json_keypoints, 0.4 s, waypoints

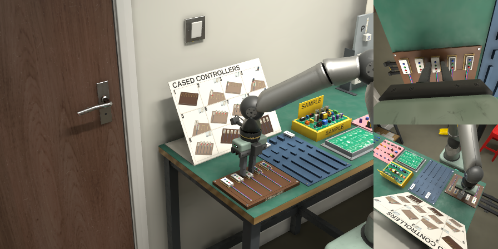R 423 247 27, 1 4 -100, 0 -100 -4, 25. Camera -548 1130 857, 74 -50 -45, -56 -83 -2
{"arm": {"points": [422.4, 241.3, 147.3, 423.1, 269.0, 28.5, 423.3, 224.2, 26.5]}}

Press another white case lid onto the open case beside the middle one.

{"arm": {"points": [503.2, 118.0, 169.4, 503.0, 143.3, 49.8, 503.2, 96.3, 49.1]}}
